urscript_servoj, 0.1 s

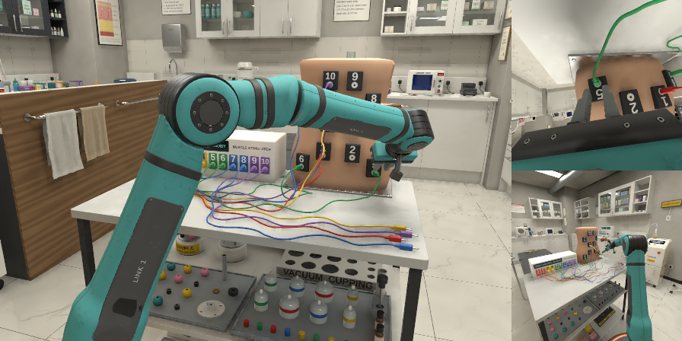R joints 68 20 83 53 62 -85, 536 -746 109, 78 -4 -62, 6 100 0, 21. Camera -531 -265 411, 96 -10 -27, -10 -100 0
servoj([1.1828, 0.3497, 1.4487, 0.9313, 1.0809, -1.4774])
rq_move(207)

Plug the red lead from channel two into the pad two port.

servoj([1.2067, 0.2776, 1.5289, 0.9191, 0.9833, -1.3995])
